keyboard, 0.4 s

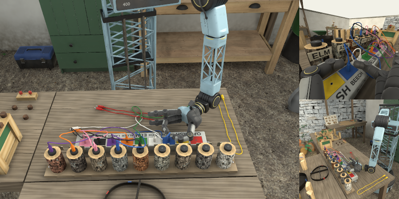R 75 870 702, -71 11 -70, -70 0 71, 23, tips 0 -24 158, 30 124 157, 0 22 160, -30 122 159. Camera 1751, -1 69 73, 100 1 0

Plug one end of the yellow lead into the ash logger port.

> d62 r16 w66 i8 l1 x1 ring 0 1 -2
